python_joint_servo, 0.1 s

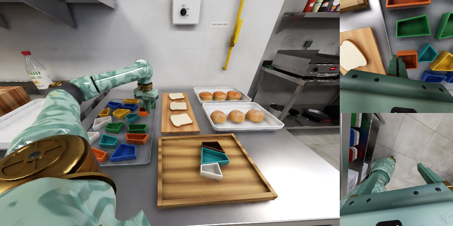R joints 170 72 -129 128 -104 125 -172, 348 -329 1088, 0 0 -100, -1 -100 0, 110. L joints 100 89 -81 95 131 -120 77, 413 551 959, 0 0 -100, -51 86 0, 3. Torso joints 249. Base. Head 50 34. Camera 161 68 1302, 53 64 -56, 77 -64 0
right.servo_j([2.967, 1.261, -2.260, 2.228, -1.809, 2.186, -3.007])
right.gripper.move(0.110)
left.servo_j([1.745, 1.558, -1.416, 1.666, 2.294, -2.091, 1.352])
left.gripper.move(0.003)
torso.move(0.249)
base.move(0.000, 0.000, 0.000)
head.move(0.878, 0.592)

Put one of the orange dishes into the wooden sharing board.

left.servo_j([1.743, 1.552, -1.384, 1.659, 2.324, -2.140, 1.075])
left.gripper.move(0.000)
